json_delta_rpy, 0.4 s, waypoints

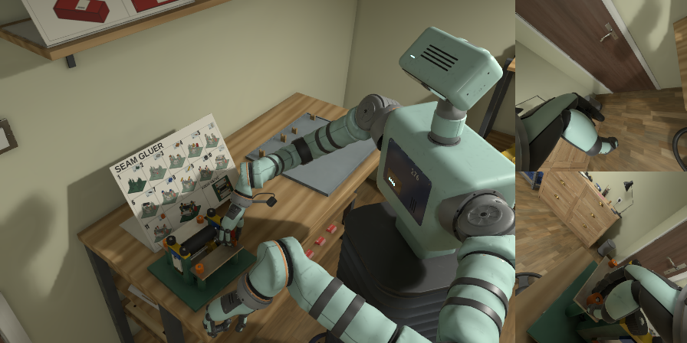R 481 -152 109, 0 0 -100, 82 57 0, 15, tips 13 24 104, 20 50 105, 6 52 105. L 558 233 292, 0 1 -100, -100 0 0, 20, tips 13 -16 104, 12 -62 105, 5 -36 62. Base. Camera 597 663 992, -18 -77 -61, -97 23 0

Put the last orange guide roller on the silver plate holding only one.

{"right": {"position": {"x": 0.0, "y": 0.3, "z": -1.8}, "grip": 0.01, "thumb": {"thumb_x": 0.9, "thumb_y": 0.0, "thumb_z": -0.1}, "index": {"index_x": 0.0, "index_y": -1.0, "index_z": 0.0}, "middle": {"middle_x": 0.0, "middle_y": -1.0, "middle_z": 0.0}}, "left": {"position": {"x": -0.1, "y": 0.0, "z": 0.0}, "thumb": {"thumb_x": -0.2, "thumb_y": -0.1, "thumb_z": 0.0}, "index": {"index_x": -0.1, "index_y": 0.2, "index_z": 0.0}, "middle": {"middle_x": 0.0, "middle_y": 0.1, "middle_z": -0.2}}}
